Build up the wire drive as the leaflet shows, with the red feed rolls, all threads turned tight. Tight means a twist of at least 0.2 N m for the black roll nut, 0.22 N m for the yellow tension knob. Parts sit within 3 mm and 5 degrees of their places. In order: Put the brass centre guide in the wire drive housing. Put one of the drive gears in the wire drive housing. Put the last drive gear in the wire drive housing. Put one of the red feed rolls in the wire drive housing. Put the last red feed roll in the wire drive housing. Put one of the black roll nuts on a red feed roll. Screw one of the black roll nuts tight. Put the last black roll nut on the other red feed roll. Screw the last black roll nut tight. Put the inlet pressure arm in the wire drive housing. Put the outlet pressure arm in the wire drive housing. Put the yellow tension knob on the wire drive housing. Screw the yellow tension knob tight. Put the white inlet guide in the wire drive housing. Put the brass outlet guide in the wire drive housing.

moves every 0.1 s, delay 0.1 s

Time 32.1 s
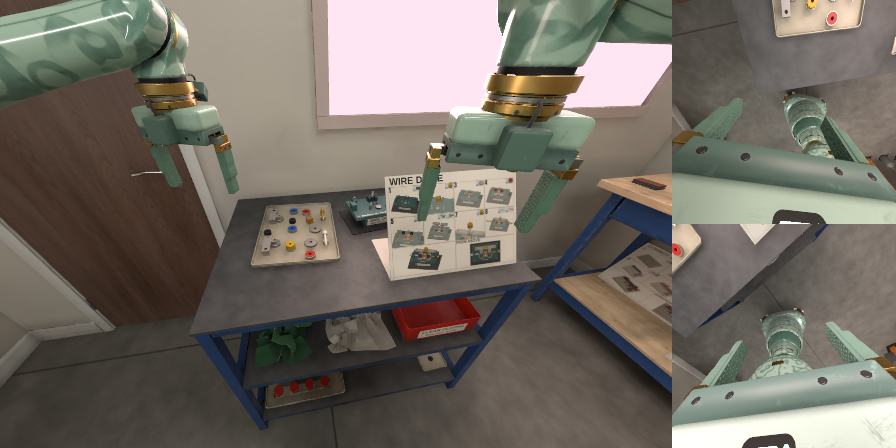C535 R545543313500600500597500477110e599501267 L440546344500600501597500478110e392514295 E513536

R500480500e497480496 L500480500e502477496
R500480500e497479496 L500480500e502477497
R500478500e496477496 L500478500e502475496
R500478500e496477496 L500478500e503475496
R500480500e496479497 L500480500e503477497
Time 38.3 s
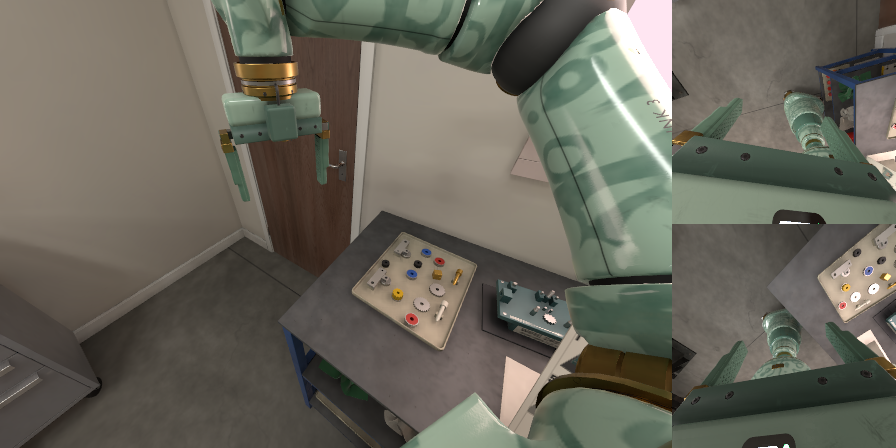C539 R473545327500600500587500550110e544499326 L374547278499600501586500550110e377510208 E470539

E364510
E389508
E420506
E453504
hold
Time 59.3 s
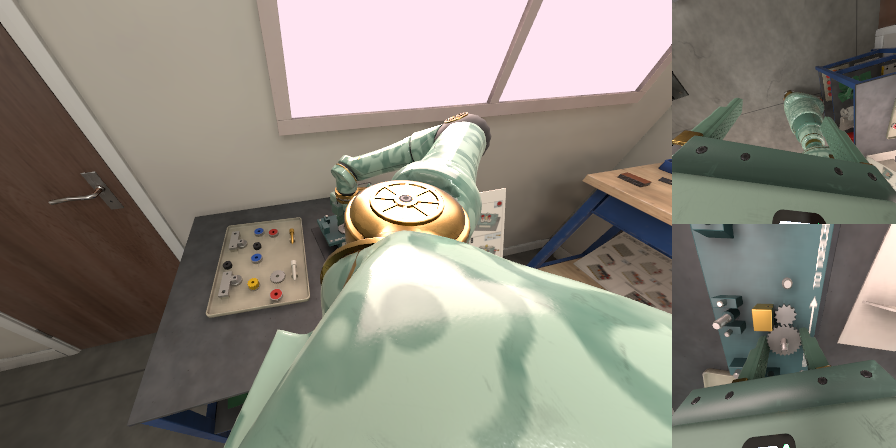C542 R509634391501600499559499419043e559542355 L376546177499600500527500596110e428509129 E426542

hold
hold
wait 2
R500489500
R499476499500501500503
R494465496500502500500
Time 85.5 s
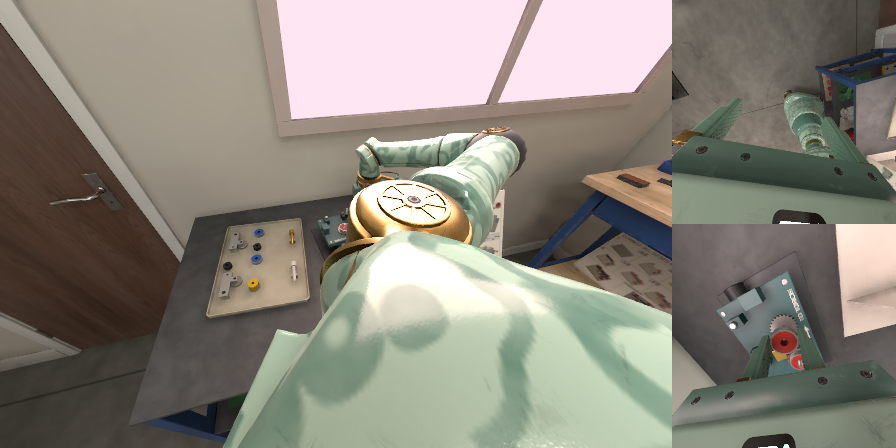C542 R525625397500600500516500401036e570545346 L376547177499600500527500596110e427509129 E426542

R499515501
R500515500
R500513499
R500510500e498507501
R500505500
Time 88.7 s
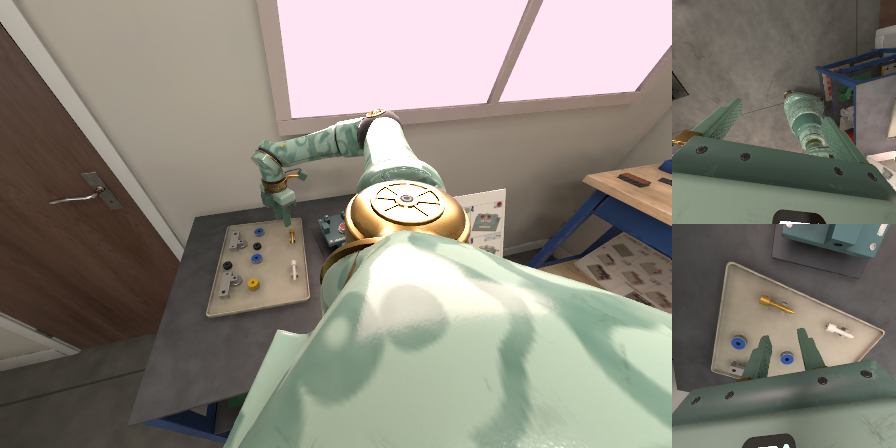C542 R456623387501600500574499432037e521544367 L376546177499600500527500596110e428509129 E426542

R453515493500487500500
R458519494501488500500
R473523496501492501500
R488521498
R499513500500499501500
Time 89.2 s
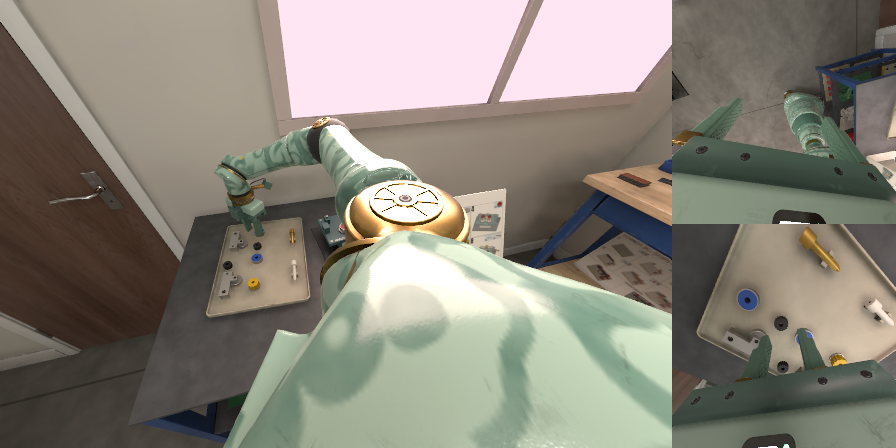C542 R433631384501600500587499450037e497548365 L377546177499600500527500596110e428509129 E426542

hold
R501500501
hold
hold
R500508500
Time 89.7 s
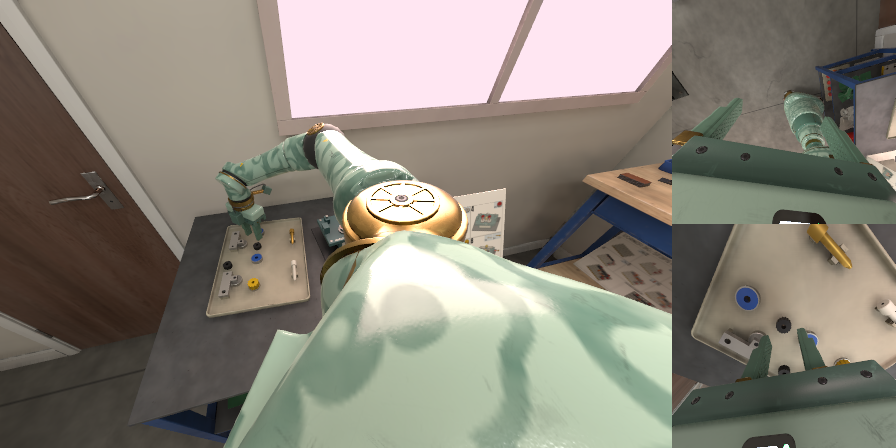C542 R433635384500600500587500451037e495550364 L376546177499600500527500596110e428509129 E426542

R500516500
R500522499500501500500
R500522500
R501519500
R501513500
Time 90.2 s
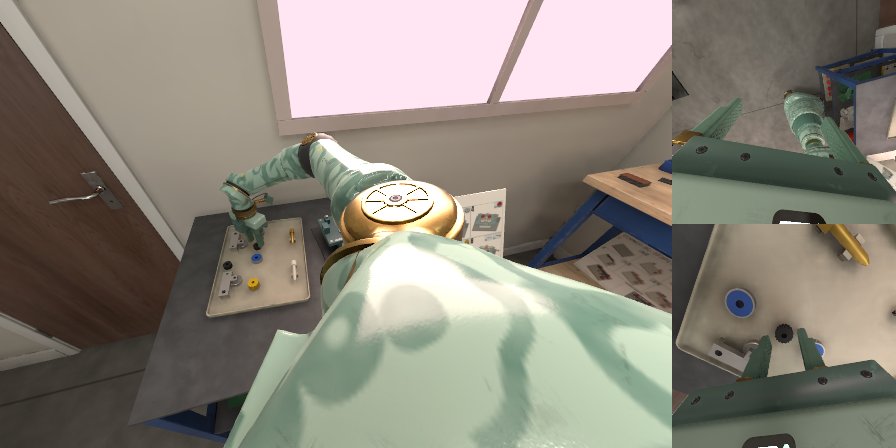C542 R433644384500600500587500450037e492554363 L376546177499600500527500596110e428509129 E426542

R500507500
R500502500
hold
hold
R500499500500500500463
hold
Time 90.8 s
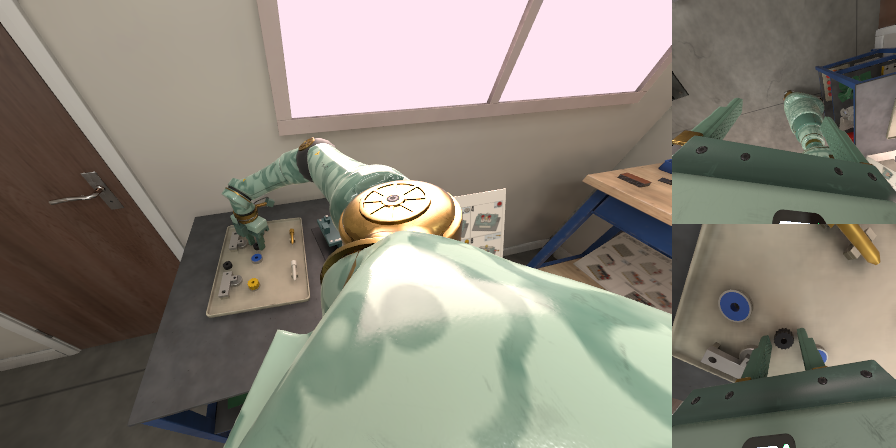C542 R433647384500600500587500450037e491556362 L376546177499600500527500596110e428509129 E426542

hold
hold
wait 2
R501488500
R501474500
R504459500500498500500
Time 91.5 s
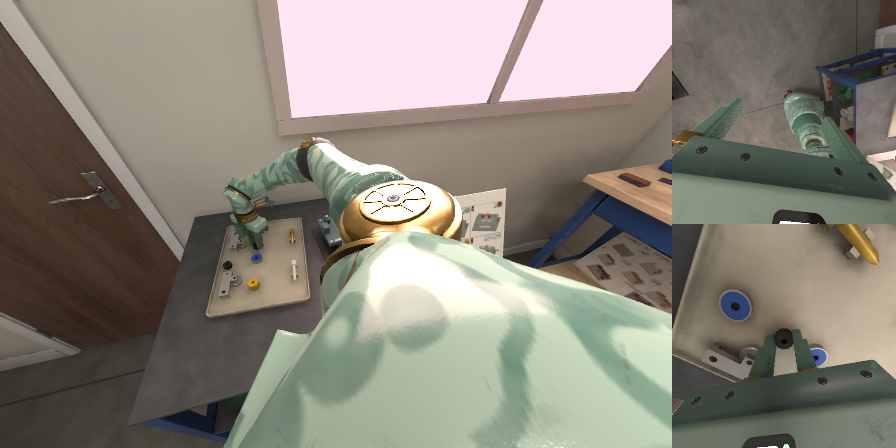C542 R433645384500600500587500450025e492555362 L376546177499600500527500596110e428509129 E426542

R510451501500496500500
R524453502500491500500
R537461503500486499500
R546472505500483499500
R550482505500481499500
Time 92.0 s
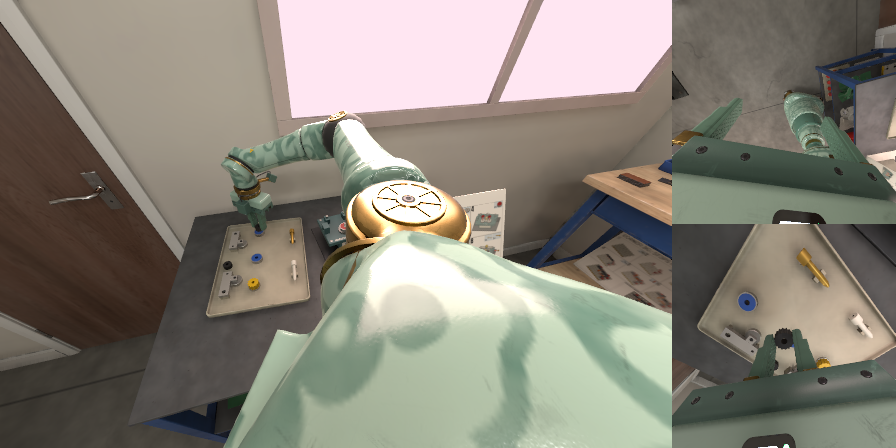C542 R441623385500600501592501461025e508544367 L376546177499600500527500596110e428509129 E426542

R551489504500480499500
R551492504500480499500
R551494505500481499500
R551496505500481499500
R551497505499480499500e545503485
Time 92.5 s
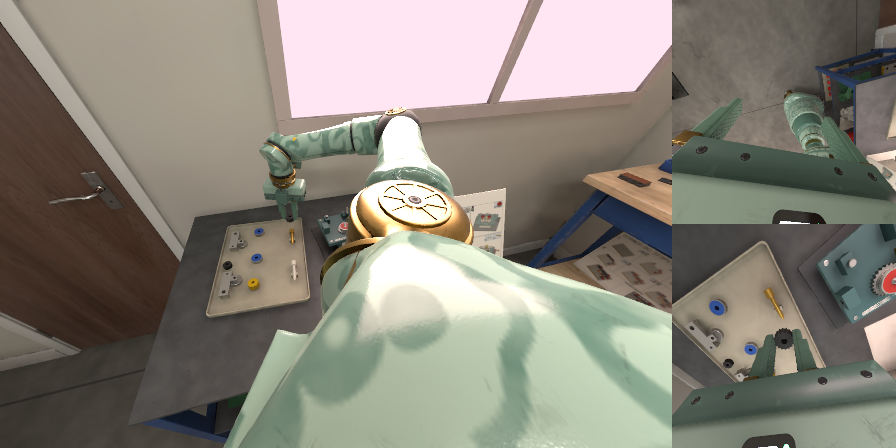C542 R467617387500600501600500495025e534543365 L376546177499600500527500596110e428509129 E426542

R551497505499480499500e543503484
R550498504500481500500e540502482
R550500504500481500500e537499480
R550504504500481499500e533498480
R547508504500482499500e528497481
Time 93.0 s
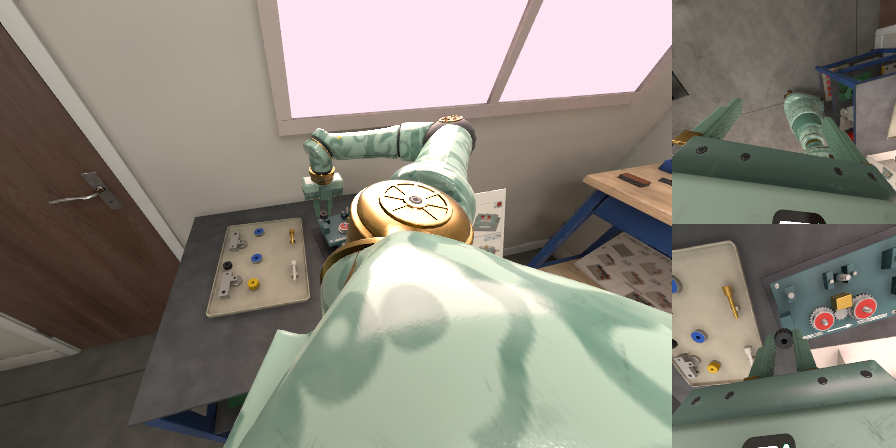C542 R494616389499600500595501531025e556544356 L376546177499600500527500596110e427509129 E426542

R533513503500487499500e517496488
R519517502500493500500e507494495
R508512501500497500500e500494500
hold
hold
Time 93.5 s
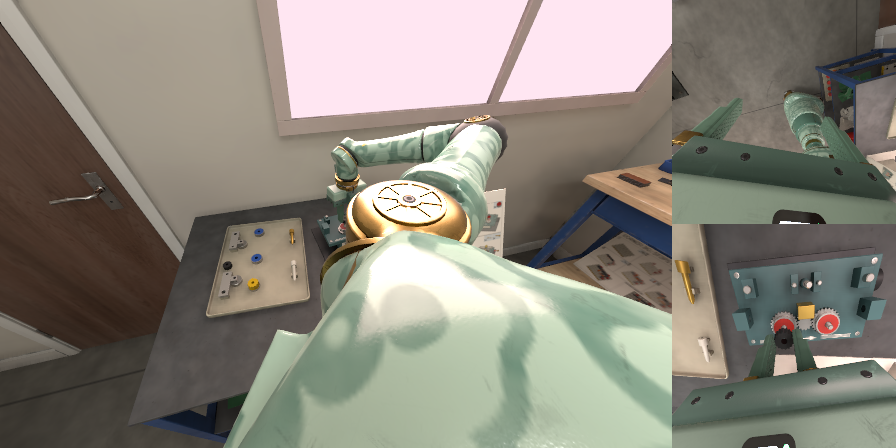C542 R509623390500600500587500549025e564542351 L376546177499600500527500596110e427509129 E426542

hold
R499503500
R498507501
R499509501
R500508500
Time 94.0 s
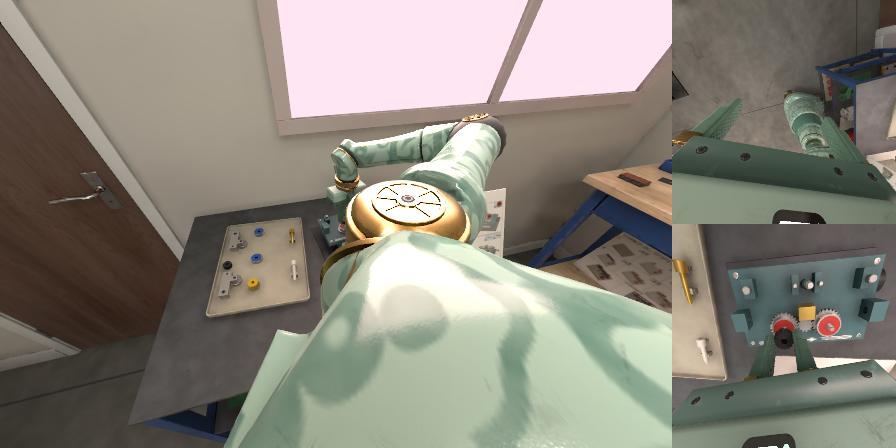C542 R508624391500600500587500549025e563542352 L376546177499600500527500596110e427509129 E426542

R500506500
R500506500
hold
hold
R500501500500523500500e503506498
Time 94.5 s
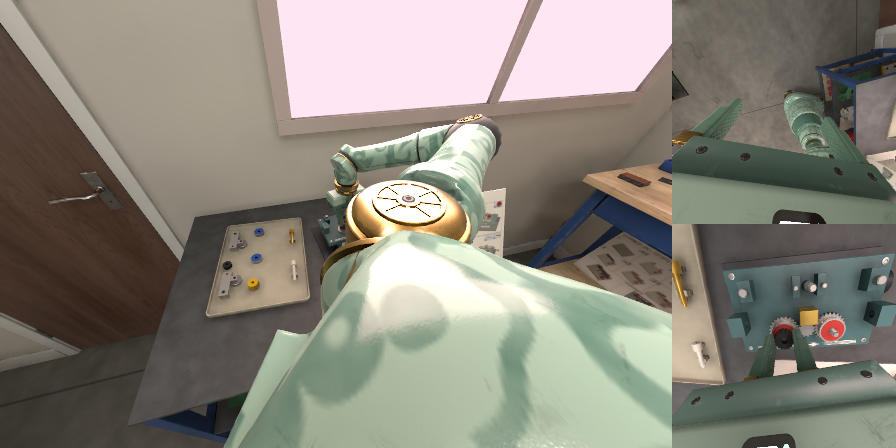C542 R508627391500600500587500549025e562543352 L376546177499600500527500596110e427509129 E426542

R500501500500546500500
R500501500500556500500e501509499
R500501500500557500500
R499501500500556501500e503510498
R499501500500556501500e502512496
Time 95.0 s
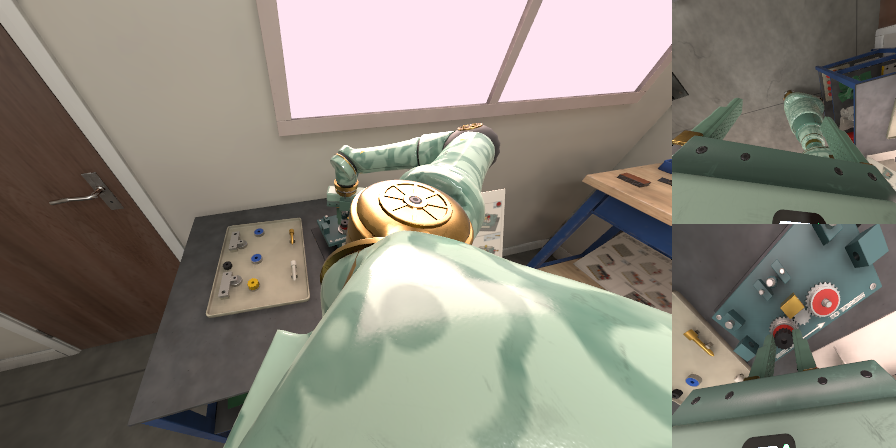C542 R509627391501600500598499478025e563546352 L376546177499600500527500596110e427509129 E426542

R499500500500557501500
R499500500500557501500e501513497
R499500501500557501500
R499500501500553501500e502513496
R499500501501535501500
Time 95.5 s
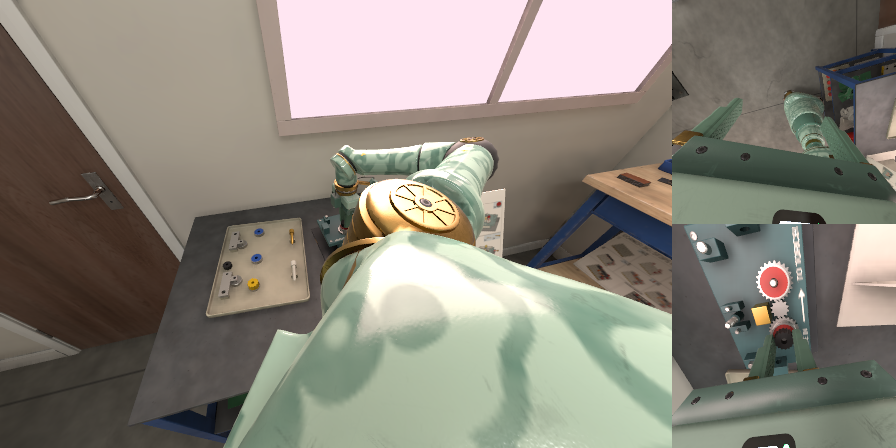C542 R509628391501600500532499405025e564552350 L376546177499600500527500596110e427509129 E426542

hold
hold
R499500501500500500500
hold
hold
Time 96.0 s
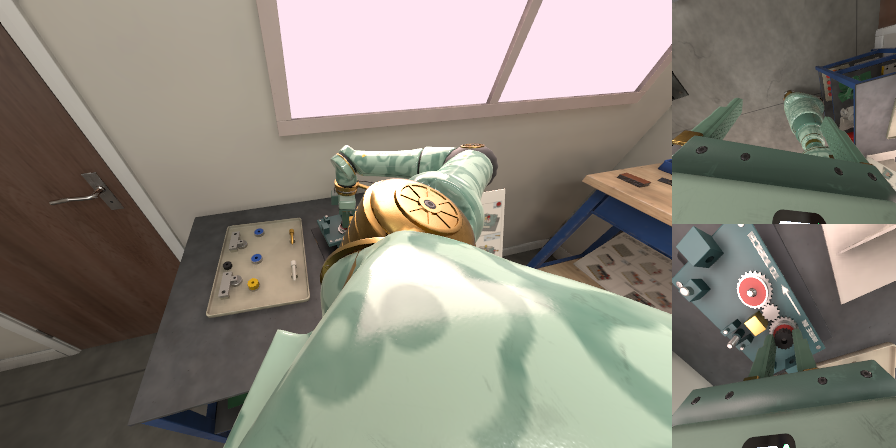C542 R509628391501600499502499400025e564554350 L376546177499600500527500596110e427509129 E426542

R499500501501520501500
R499500501501541501500e501510497
R499500501500551501500e501514496
R499500500500551501500e501516495
R499500500501551501500
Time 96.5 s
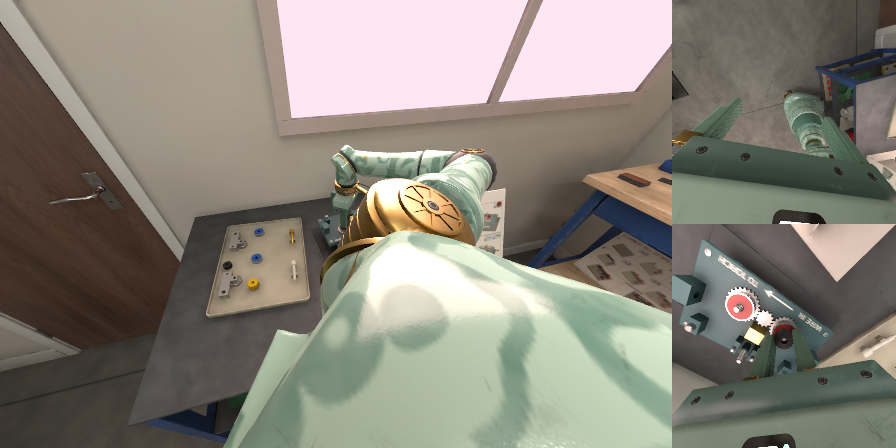C542 R509627390501600499456500410025e565557349 L376546177499600500527500596110e427509129 E426542

R499500500500551501500e500515495
R499499501500552501500
R499499501500552500500
R499500501500551501500e500503499
R499500501500551501500
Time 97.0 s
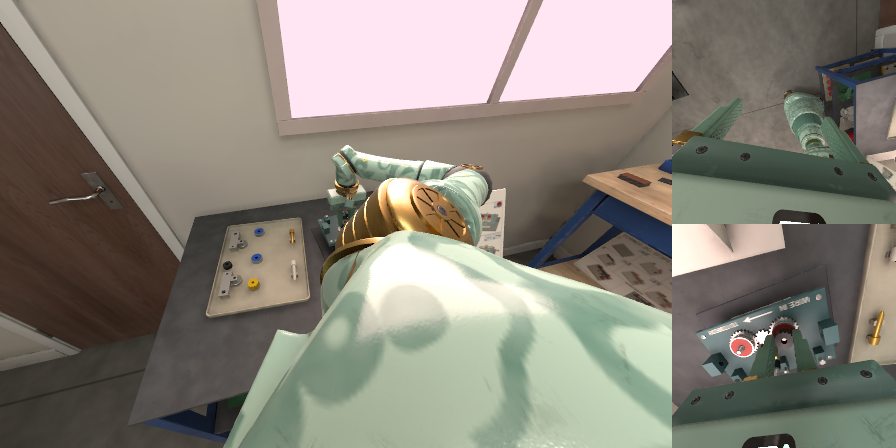C542 R508627390500600499402500482025e565563346 L376546177499600500527500596110e427509129 E426542

R499499501500551500500e500500500
R499499501500548500500
R500499501501530500500
hold
R500499501500502500500
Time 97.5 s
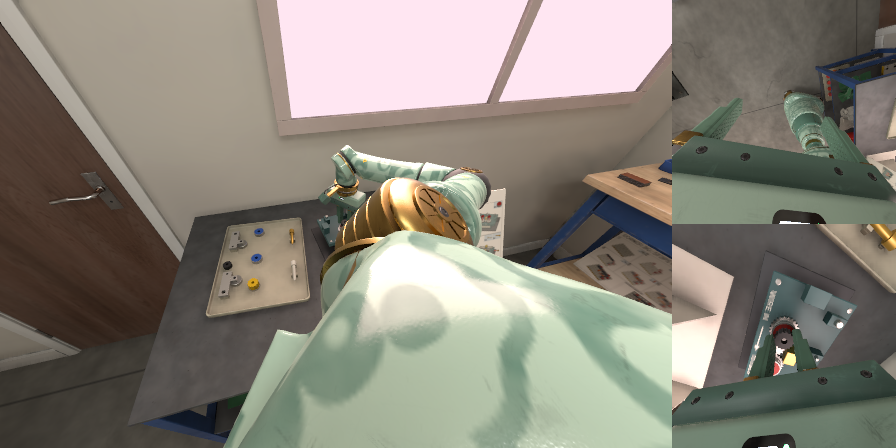C542 R508628390500600500419500559025e565565346 L376546177499600500527500596110e427509129 E426542

hold
hold
R500499501500500500510
hold
R500500500500496500500
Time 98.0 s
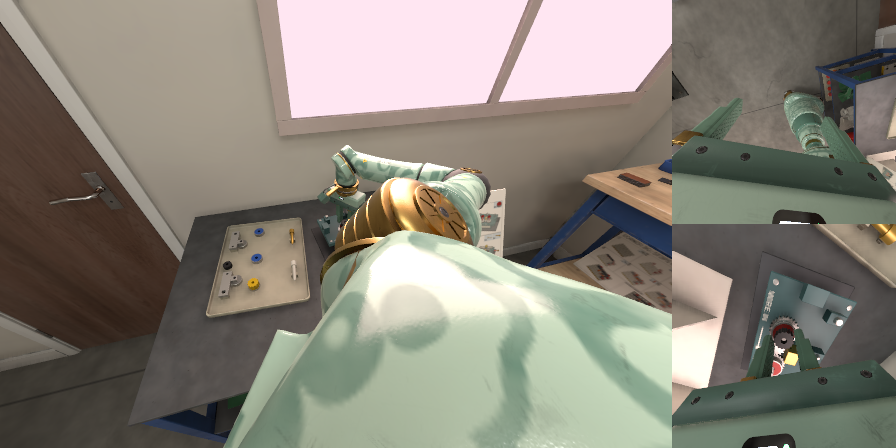C542 R508627390500600499421500561035e565565346 L376546177499600500527500596110e427509129 E426542

R500500499500478500500
R500500499500458500500e502488503
R500499499500448500500
R501500499500447500500e501485504
R501500500500447500500
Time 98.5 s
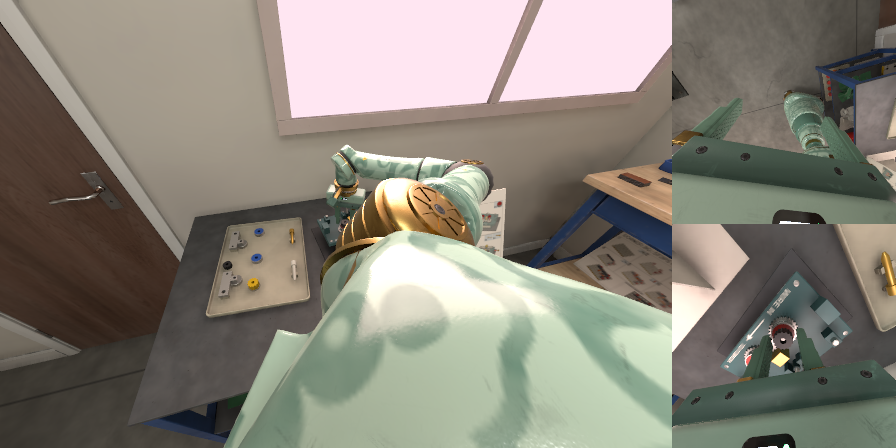C542 R508627390500600499401500515035e565560348 L376546177499600500527500596110e428509129 E426542

R501500500500447500500e500488503
R500499500500446500500
R500499500500447500500e499490503
R501500500500447500500
R500500500500446500500
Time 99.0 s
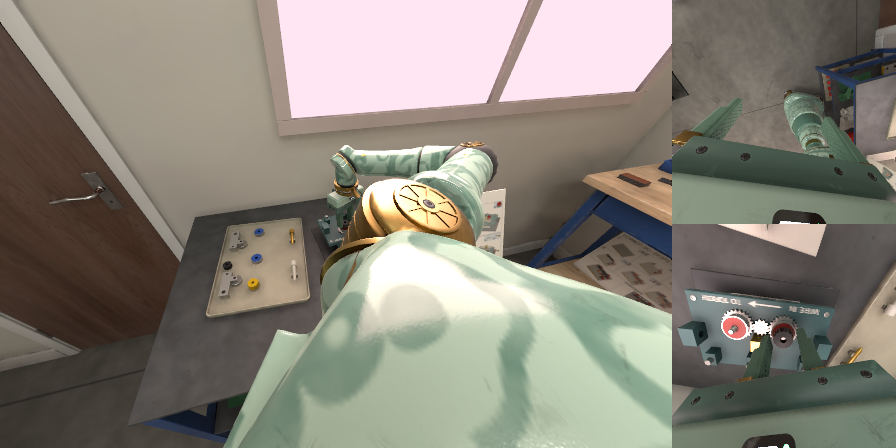C542 R509627390501600499432500427035e564553350 L376546177499600500527500596110e427509129 E426542

R500499500500446500500e498490503
R500499500500447500500
R501500500500447500500e500493502
R500500500500446500500
R500500500500446500500
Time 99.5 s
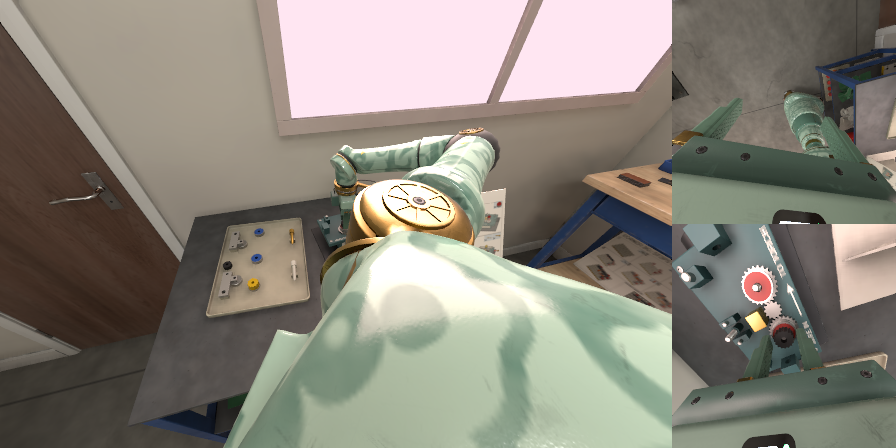C542 R509627391501600500523500403035e563547351 L376546177499600500527500596110e427509129 E426542

R500500500500447500500e498492502
R500500500500447500500
R500499500500449500500e499494501
R500499500500463500500
R500500500500479500500
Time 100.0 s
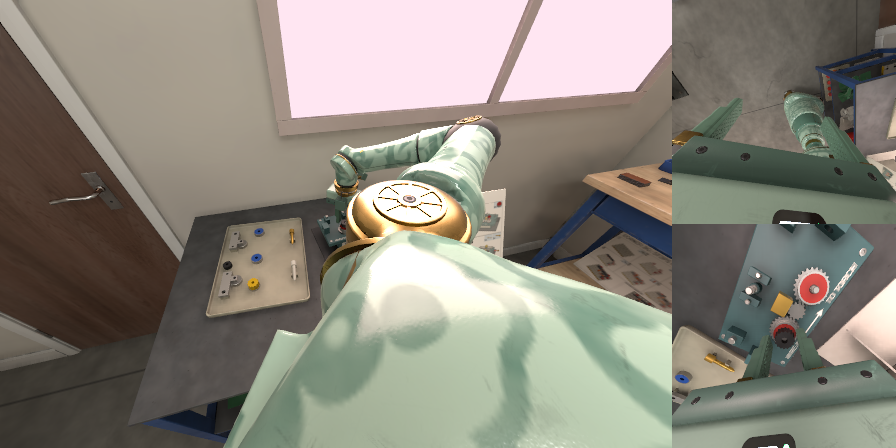C542 R509627391500600500593500464035e562543352 L376546177499600500527500596110e427509129 E426542

R501500500500491500500
R500500500500497500500
hold
hold
R501499500500501500465
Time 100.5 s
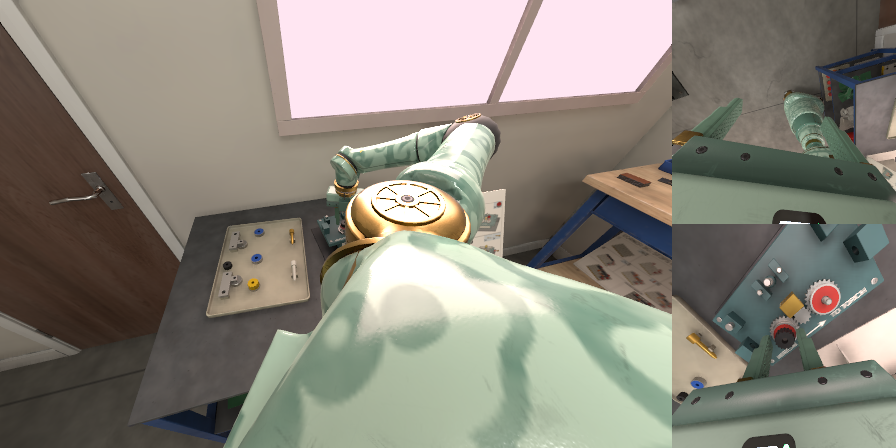C542 R508628391500600500599500484035e562542353 L376546177499600500527500596110e427509129 E426542

hold
hold
hold
R500499500500503500500
R500499499500521500500
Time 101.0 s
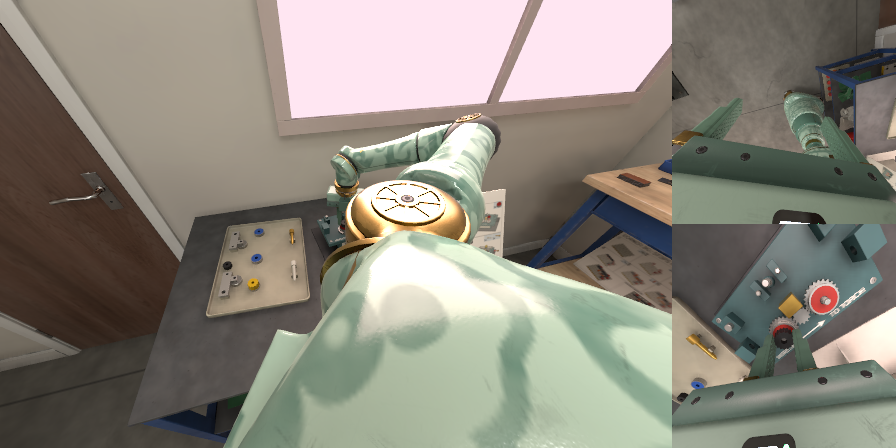C542 R509628391500600500598500483025e562542353 L376546177499600500527500596110e427509129 E426542

R500499499500541500500e504507497
R500499499500551500500
R500499499500554500500e504509497
R500499499500554501500
R500499499500553501500e504509497
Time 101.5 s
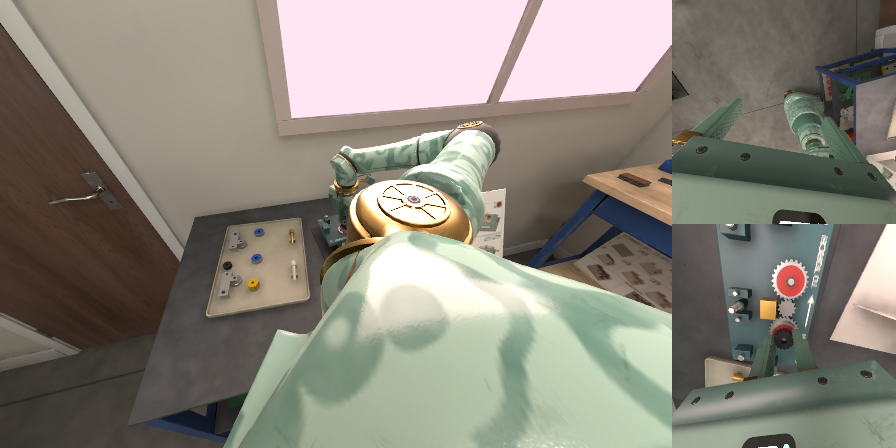C542 R509628391501600500557500418025e563545352 L376546177499600500527500596110e427509129 E426542

R500499499500553500500
R500499499500553500500e502510497
R499499499500554501500
R499499499500553501500e504512495
R499499499500553501500
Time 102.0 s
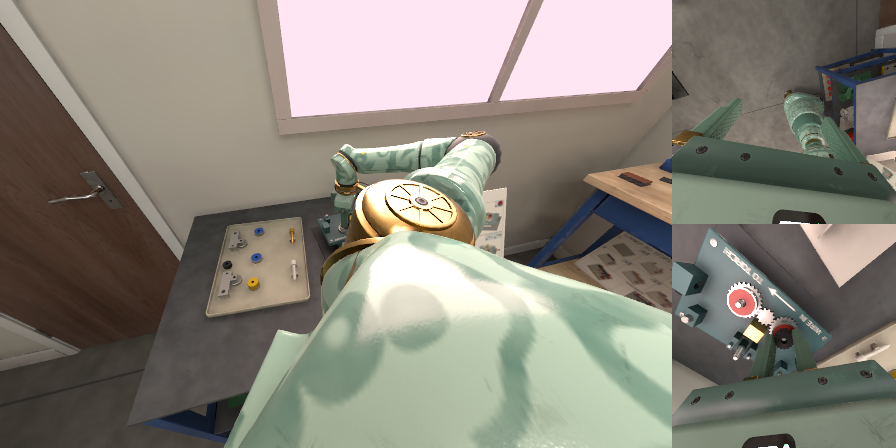C542 R509627390501600500464500407025e564549350 L377545177499600500527500596110e428509129 E426542

R499499499500553501500e502512496
R499499500500553501500e500514497
R499499500500553501500
R499498500500554501500e501516495
R499498500500554501500
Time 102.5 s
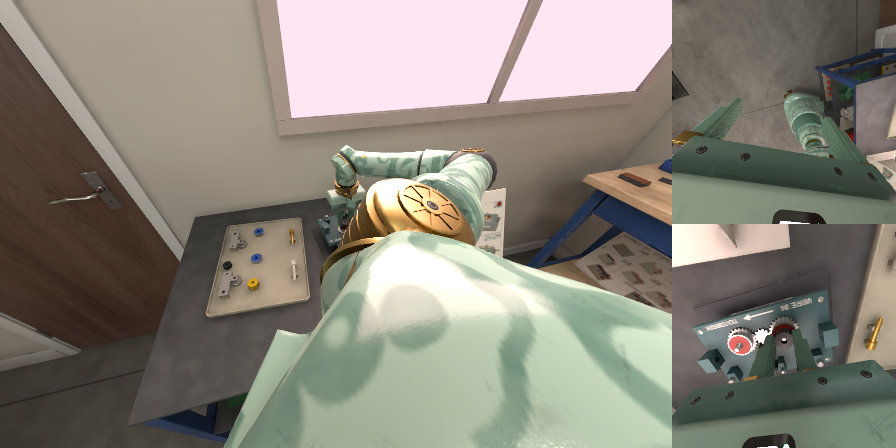C542 R509628390500600500403500476025e565556349 L376546177499600500527500596110e427509129 E426542

R499498500500553501500e500516495
R499498501500553501500
R499498501500554501500
R499498501500553501500
R499498501501553501500e500502499
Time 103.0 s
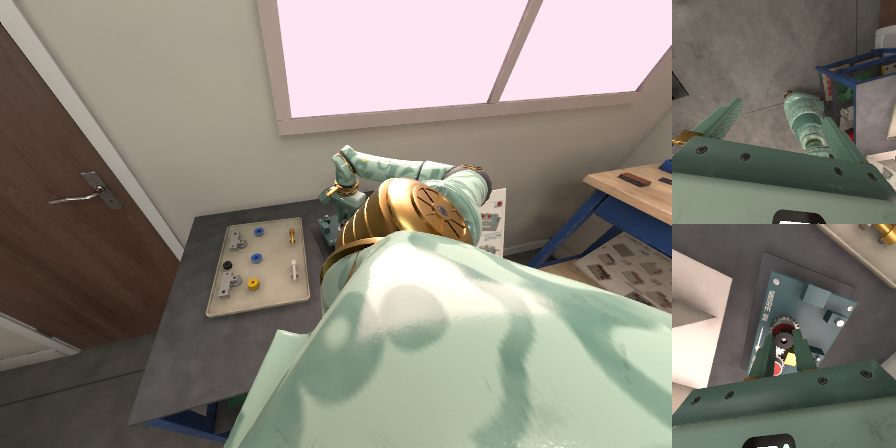C542 R508628390500600499427501568025e565563346 L376546177499600500527500596110e428509129 E426542

R500498501501553501500e501497500
R500498501500553501500e500498501
R500498501500549500500e500498501
R500498501500531500500
R500498501500512500500
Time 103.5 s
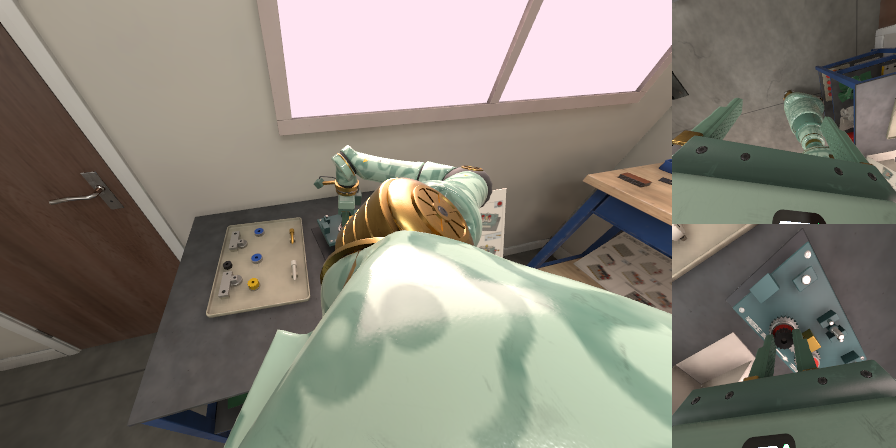C542 R508628390500600500509500600025e565564346 L376546177499600500527500596110e428509129 E426542

hold
hold
R500498501501499500510
hold
hold
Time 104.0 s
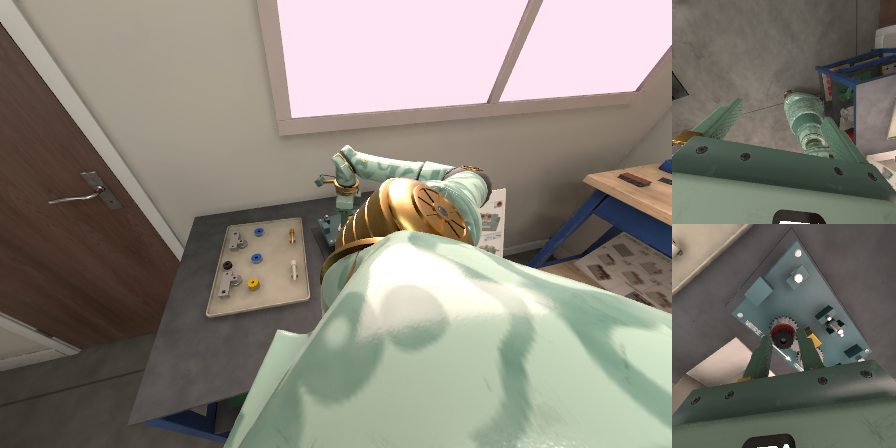C542 R508627391500600501514500599035e565564346 L376546177499600500527500596110e428509129 E426542

hold
R500500500500496500500
R500501499500478500500
R500501499500458500500
R500501498500448500500e501485504
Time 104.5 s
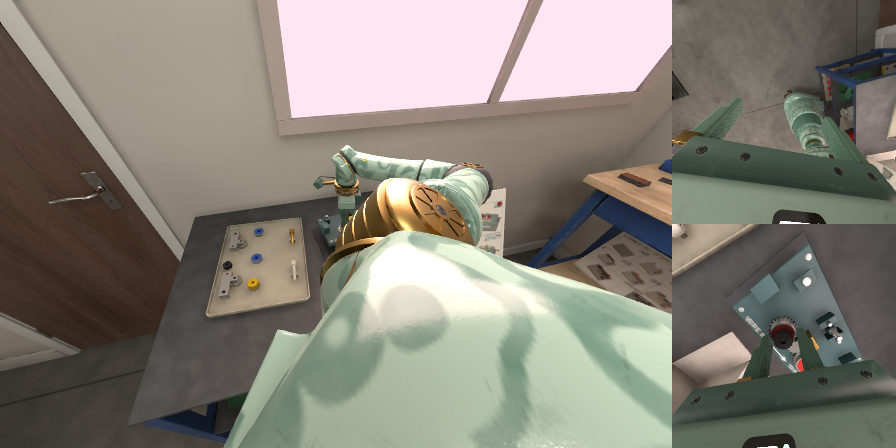C542 R508628391500600500492499600035e565562347 L376546177499600500527500596110e428509129 E426542

R500500499500446500500
R500499499500446499500e499488504
R501499499500446499500
R500500499500446500500
R500500500500447500500e498489504
